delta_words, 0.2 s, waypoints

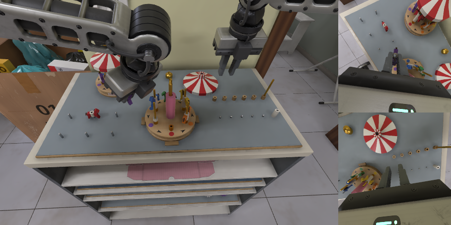R 169 281 420, -1 98 17, 100 0 5, 21. L -108 285 315, -38 87 32, 64 0 77, 12. Base. Head -2 48. Camera 431, 0 74 67, 100 0 0

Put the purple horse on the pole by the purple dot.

R right 99 down 11 away 12 tipaway 1 cw 1 L right 77 up 10 near 14 cw 16 close 12 B500501500 E499500
